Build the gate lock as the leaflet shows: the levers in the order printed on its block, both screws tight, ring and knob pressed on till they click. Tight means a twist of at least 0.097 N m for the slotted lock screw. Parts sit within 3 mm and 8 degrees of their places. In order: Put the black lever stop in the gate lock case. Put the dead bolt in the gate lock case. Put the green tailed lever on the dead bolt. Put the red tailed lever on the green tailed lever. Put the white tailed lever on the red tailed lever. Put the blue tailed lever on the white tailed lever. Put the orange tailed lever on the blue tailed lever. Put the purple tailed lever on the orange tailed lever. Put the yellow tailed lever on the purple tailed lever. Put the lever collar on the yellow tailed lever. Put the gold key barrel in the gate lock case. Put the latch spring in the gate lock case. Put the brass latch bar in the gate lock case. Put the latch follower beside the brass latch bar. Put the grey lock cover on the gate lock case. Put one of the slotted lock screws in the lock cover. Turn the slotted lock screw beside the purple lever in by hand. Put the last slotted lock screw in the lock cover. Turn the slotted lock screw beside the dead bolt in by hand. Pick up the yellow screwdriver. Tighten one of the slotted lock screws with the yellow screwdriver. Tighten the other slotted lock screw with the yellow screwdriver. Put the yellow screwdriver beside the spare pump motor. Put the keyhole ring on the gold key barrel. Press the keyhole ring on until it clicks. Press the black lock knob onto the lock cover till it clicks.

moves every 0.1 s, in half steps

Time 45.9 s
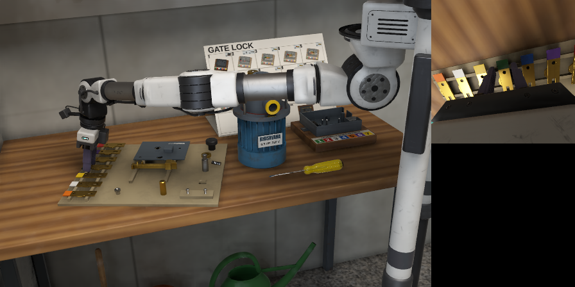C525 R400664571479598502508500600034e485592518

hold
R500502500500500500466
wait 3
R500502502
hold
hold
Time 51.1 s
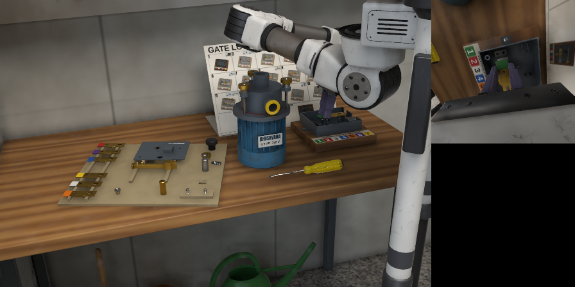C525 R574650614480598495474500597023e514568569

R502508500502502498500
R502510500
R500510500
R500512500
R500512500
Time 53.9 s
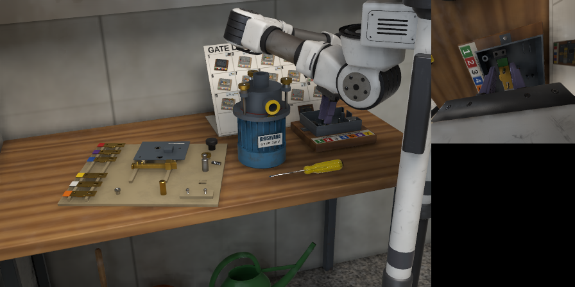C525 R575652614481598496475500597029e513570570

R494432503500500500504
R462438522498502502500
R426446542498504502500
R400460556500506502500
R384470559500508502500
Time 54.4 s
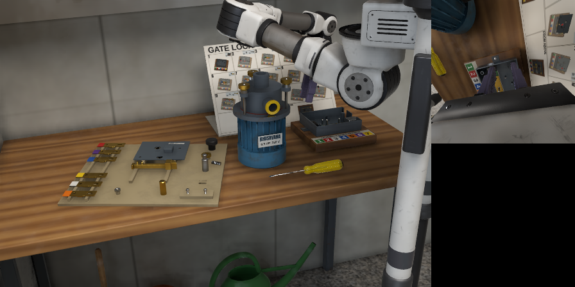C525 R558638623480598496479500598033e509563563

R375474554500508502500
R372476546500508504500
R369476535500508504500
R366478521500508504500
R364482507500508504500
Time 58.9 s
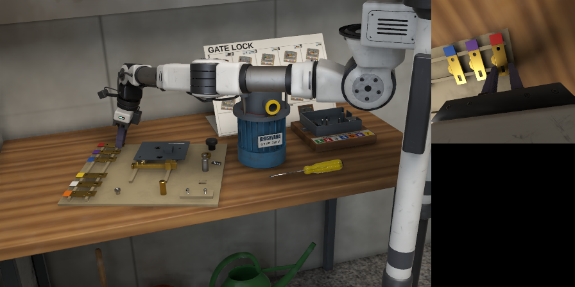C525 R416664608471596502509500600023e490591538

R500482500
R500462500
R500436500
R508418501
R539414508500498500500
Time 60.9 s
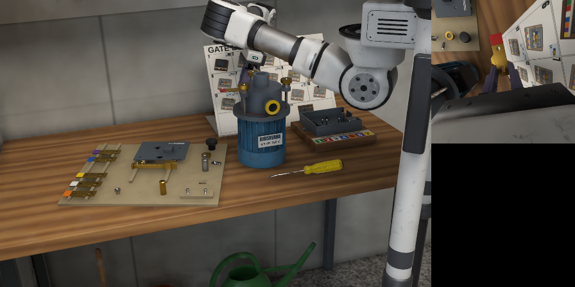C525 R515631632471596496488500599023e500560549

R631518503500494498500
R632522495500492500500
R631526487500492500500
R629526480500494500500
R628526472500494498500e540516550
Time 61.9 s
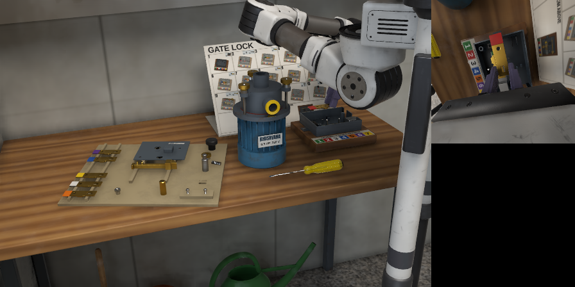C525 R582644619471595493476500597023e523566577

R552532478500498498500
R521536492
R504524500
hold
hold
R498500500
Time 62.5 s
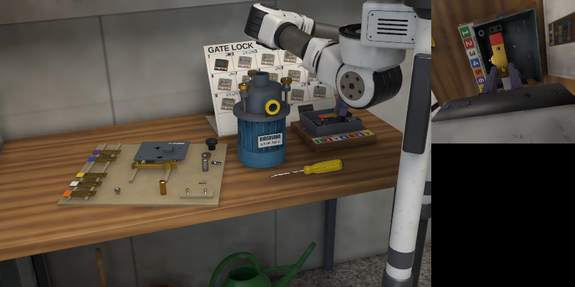C525 R587650617472596492475500597023e527570580

hold
hold
hold
R500502500
R500506502500498502500
R500510502
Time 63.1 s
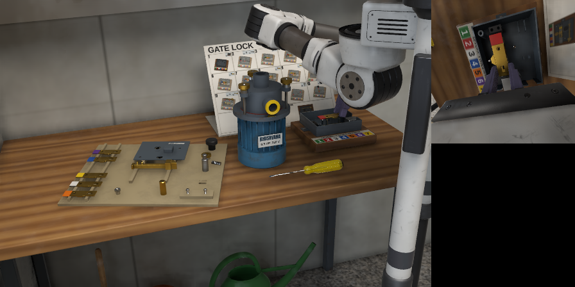C525 R586651617471595492475500597023e527570580

R500512500
R500510500
R500510500
R500510500
R500512500
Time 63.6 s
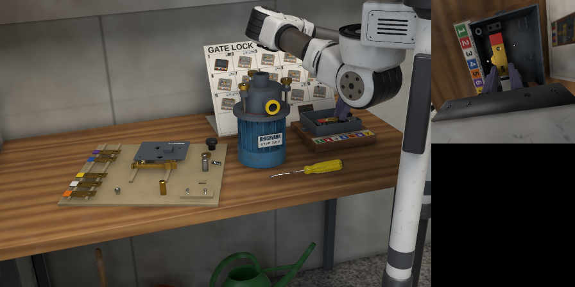C525 R586654617471595492474500597023e527571581

R500512500
R500512500
R500510500
R500510500
R500510500
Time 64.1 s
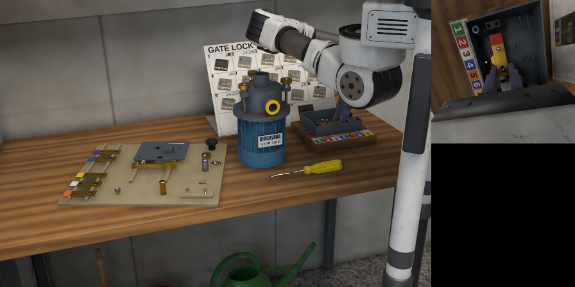C525 R586657617471595492474500597023e528573581

R500512500
R500508500
R502504500
hold
hold
R500500500
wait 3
R500500500500500500510
R500500500500500500506
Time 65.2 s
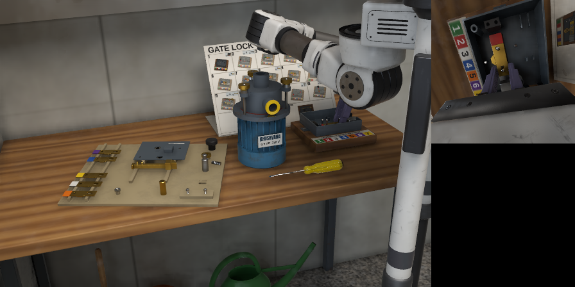C525 R586658617471595492474500597023e528574582

hold
hold
hold
hold
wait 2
R500480500
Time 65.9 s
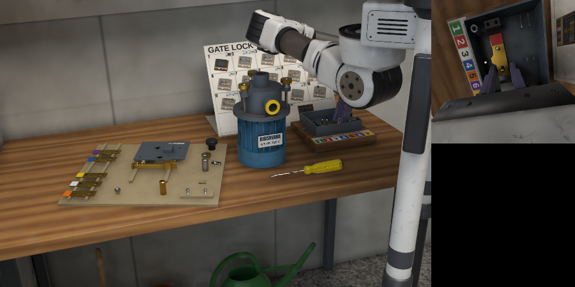C525 R586658617471595492474500597029e528574582

R500456500
R500440500
R494434501500500500505
R464428506500502498500
R429428510500504498500
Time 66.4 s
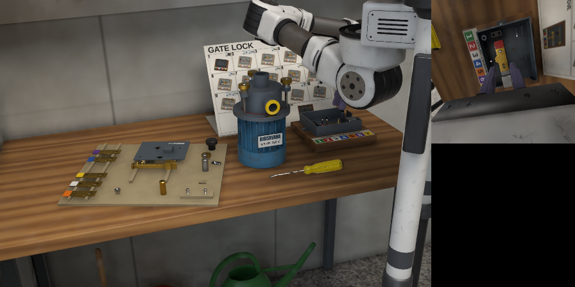C525 R584642618472596493475500597029e525565578

R399436513500504498500
R387444517500504496500
R379450518500506496500
R379452518500506498500
R377454514500506498500
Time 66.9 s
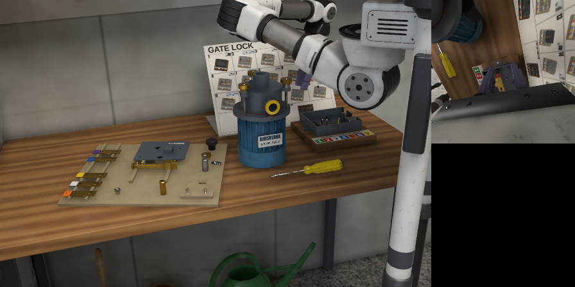C525 R554627622475597494480501598034e508558560

R376458510500504498500
R374464504502504498500
R373470498502506496500
R372476490500506496500
R371484482500506498500
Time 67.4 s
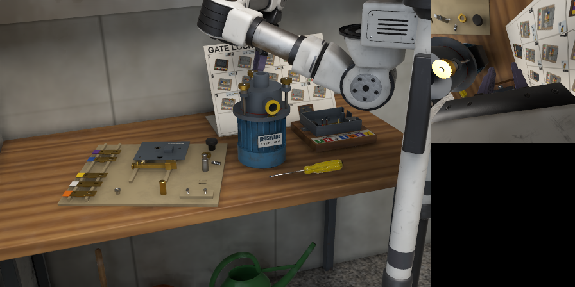C525 R520618622478598496485501599034e497557542

R372492472500506498500
R375500462502506496500
R380508451502506496500
R383514443500506498500
R386520438500508498500
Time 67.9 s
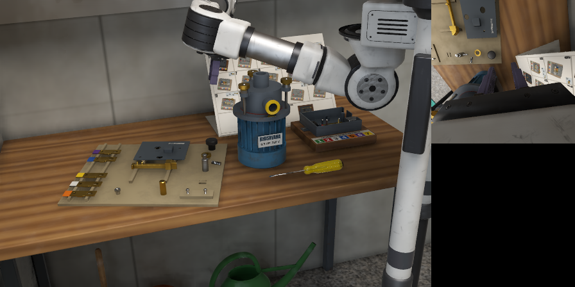C525 R487618611482598497491501600034e490560523

R390526432500506496500
R395530427500506496500
R399532425500506496500
R399534423502506498500
R401534421502506498500
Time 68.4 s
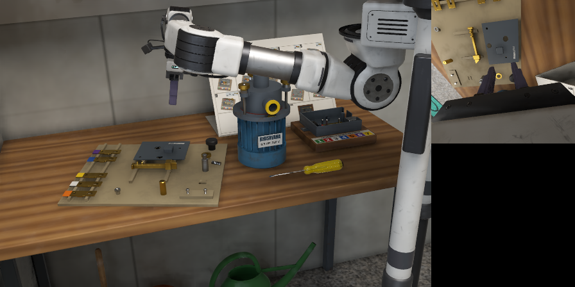C525 R459626591485599499497501600034e486567504

R402534418500506496500
R404536418500506496500
R404536418500506498500
R402534418500504498500
R402532418500504496500
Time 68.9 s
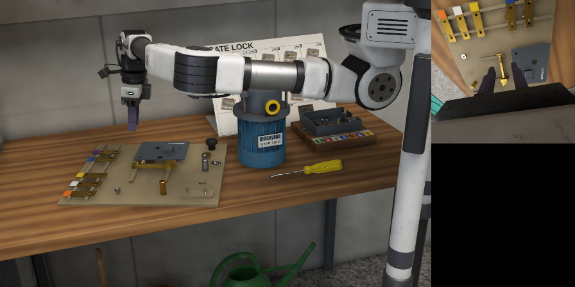C525 R433636569489599500502501600034e486574492

R402534418500506496500
R401534421500506498500
R405534424500506498500
R423542438500504498500
R443552456500504500500
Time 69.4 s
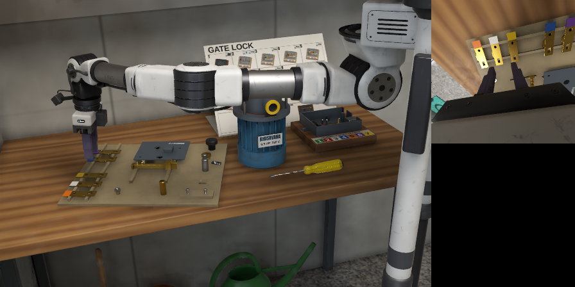C525 R408646548493600500507500600034e484582494

R470556479
R489548495
R500526502
R500508502
hold
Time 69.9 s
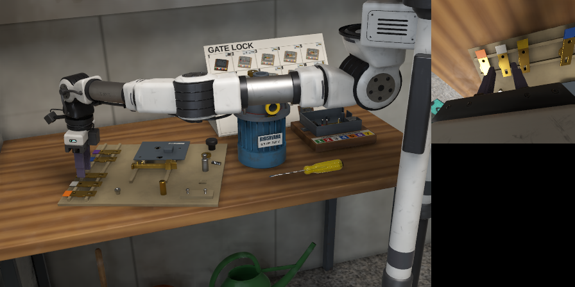C525 R404655545493600500509500600034e484588497

hold
hold
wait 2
R488516501
R476530505
R477536507
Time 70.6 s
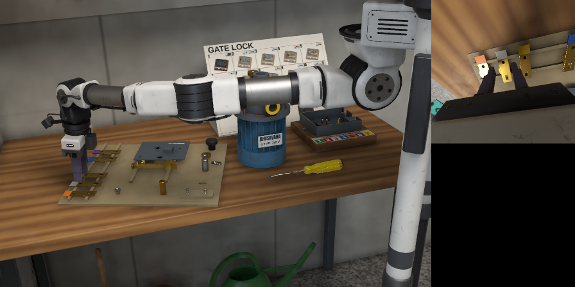C525 R402659546493600500509500600034e484590501

R482530504
R490526501500498500500
R494520501
R498512500500500500500
hold
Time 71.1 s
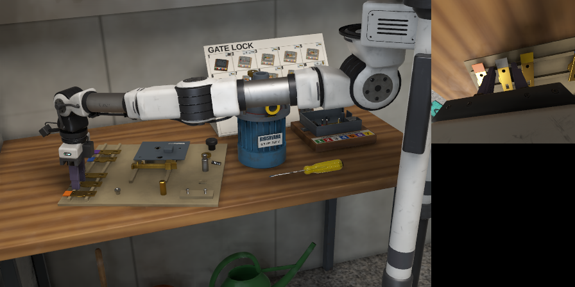C525 R399665546493600500508500600034e484594508

R500502500500500500465
hold
hold
hold
hold
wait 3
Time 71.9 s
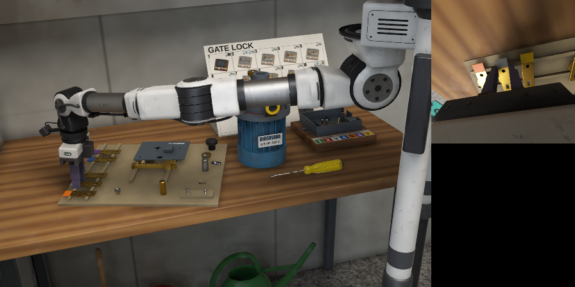C525 R399664546493600500508500600024e484594508

R500484502
R500464502
R500436500
R507418505
R531418527500498500500
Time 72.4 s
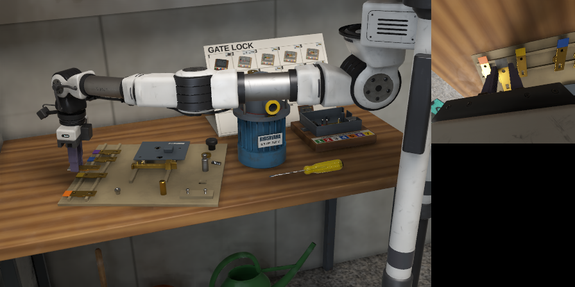C525 R400650547493600500508500600024e484587505

R560432554500496500500
R583456573500496498500
R596476584502494498500
R601488589502494498500
R601488589500494498500
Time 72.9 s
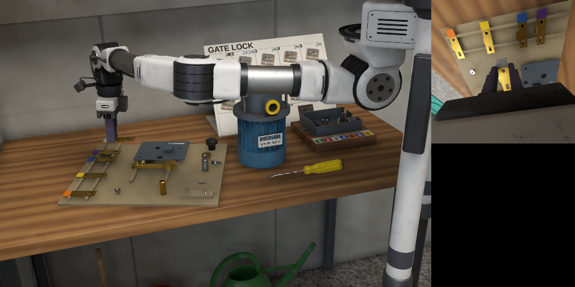C525 R423641568493600500503500600024e484579498

R601486591500494498500
R601486591500494500500
R599484590500494500500e500494536
R599484590500494498500e501494546
R601486589502494498500
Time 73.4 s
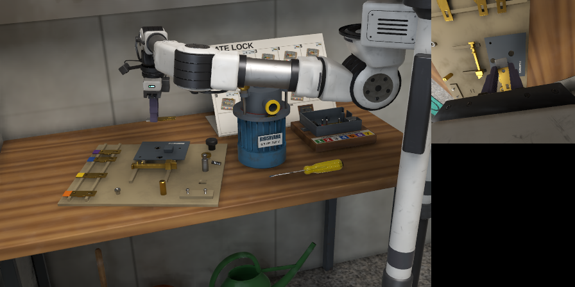C525 R450637592493600499497500600024e484576507

R600484587500494498500
R600484585500494500500
R602484583500494500500
R608486581502494500500
R609488576502494498500
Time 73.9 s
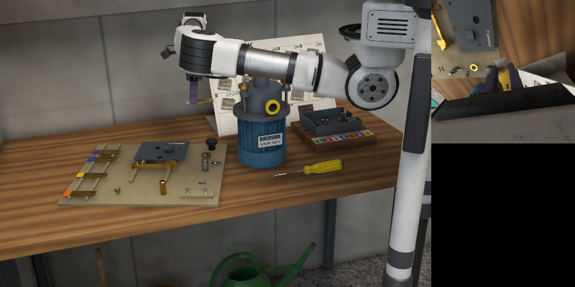C525 R478633615493600499491500600024e487572524

R612490570500494498500
R614492564500494500500
R619496557500494500500
R624502548500494500500
R629506536500494498500
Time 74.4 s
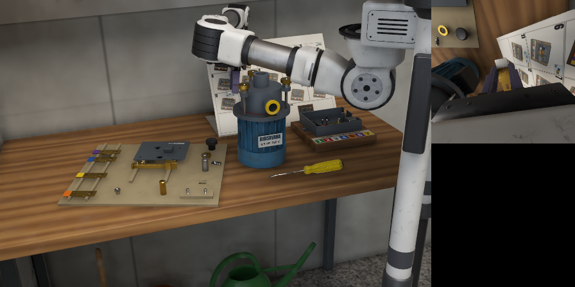C525 R510632630492600498485500599024e493570542

R629510522502494498500
R630514508502494500500
R630520495500494500500
R629524480500494498500
R625526468500494498500
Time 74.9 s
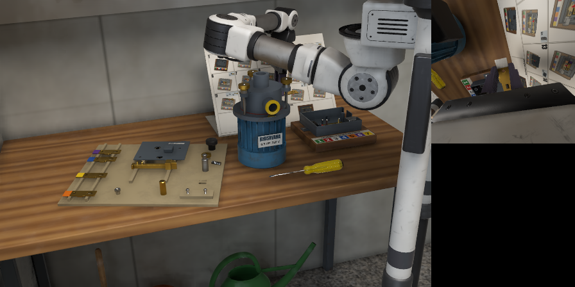C525 R544637630493600499479500598024e500570554

R622528454500494498500
R617528447498494498500e519510530
R604526442e519510528
R589524446500496500500e519510526
R562524461
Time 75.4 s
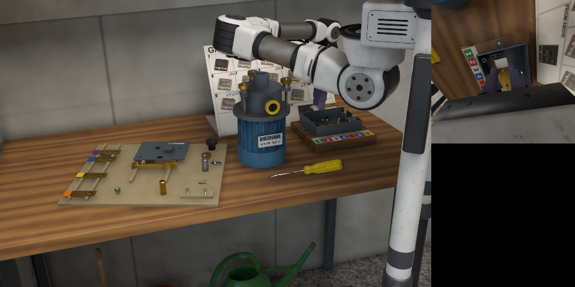C525 R572644616493600499475500597024e505572562

R536522478
R515514490
hold
hold
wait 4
R500502500
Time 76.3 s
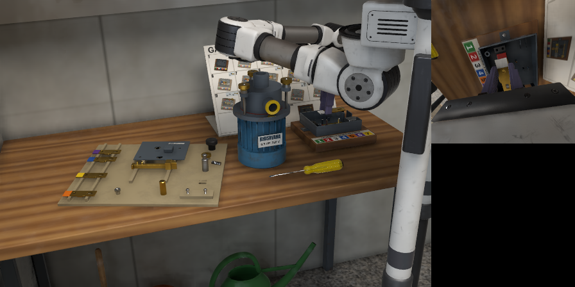C525 R575646614493600498475500597024e507573564

R502506500
R502510500
R502510500
R500510500
R500510500
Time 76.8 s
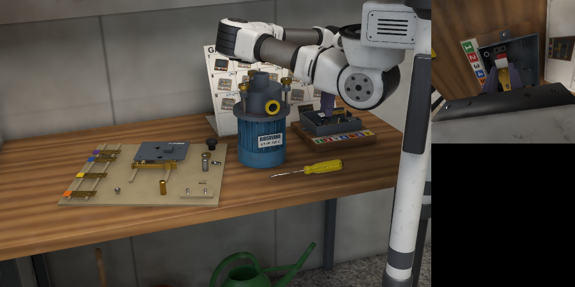C525 R575649614493600498475500597024e507575564

R500510500
R500510500
R500510500
R500510500
R500510500
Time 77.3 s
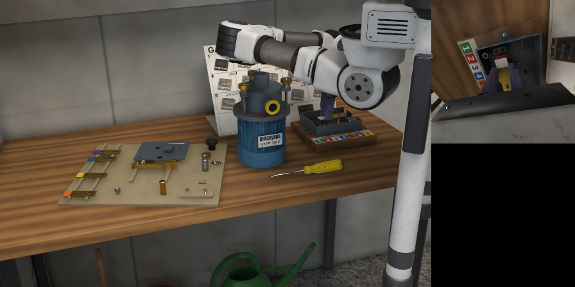C525 R575652614493600498475500597024e507576565

R500510500
R500510500
R500510500
R500510500
R500510500
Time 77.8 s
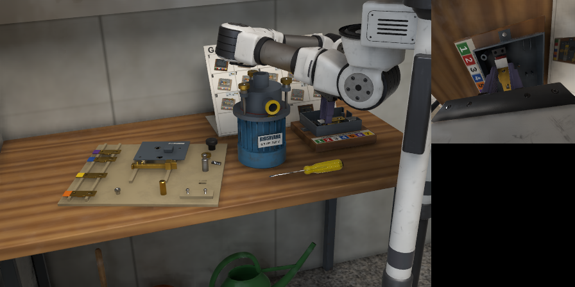C525 R575654614493600498475500597024e507577565

R500510500
R500510500
R500510500
R500510500
R500508500
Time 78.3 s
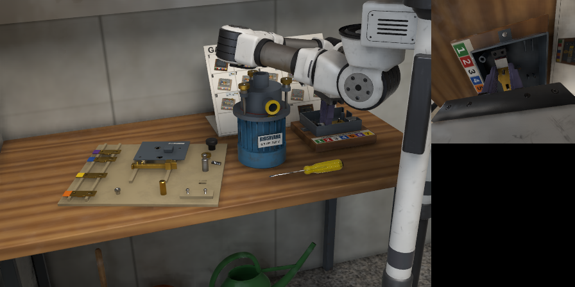C525 R575657614493600498475500597024e507579565

hold
hold
R500500500498498500510
R500500500498498500505
R500500500500500500500
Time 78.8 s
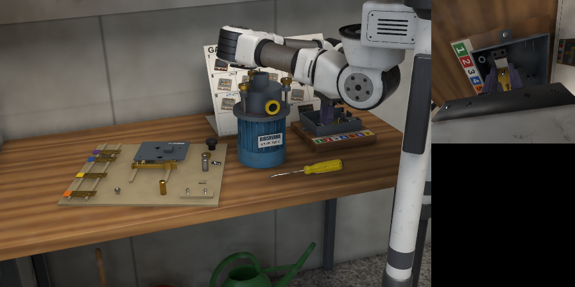C525 R575658614493600498474500597024e508579566

hold
hold
hold
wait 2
R500478500
R500454500
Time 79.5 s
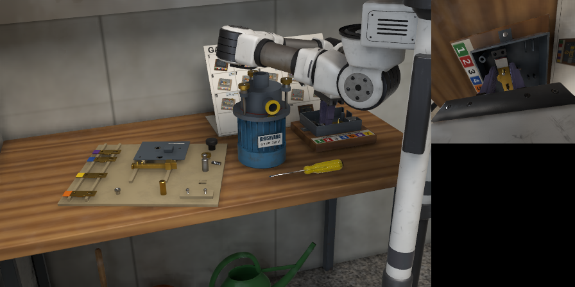C525 R575656614493600498474500597029e507578565

R500434500
R492430503500500500505
R459438527500502500500
R419452549500504500500
R394466560500506500500
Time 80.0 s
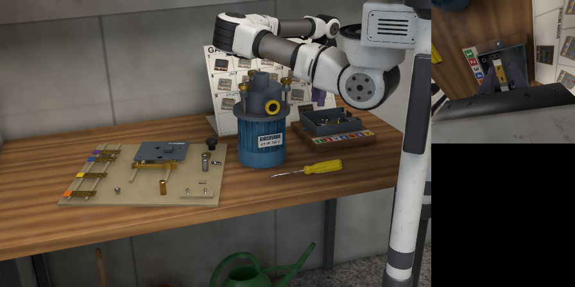C525 R567640620493600498476500597034e505570560

R384474559500508500500
R379476552500508500500
R376476544500506502500
R371480531500506502500
R369482519500508502500
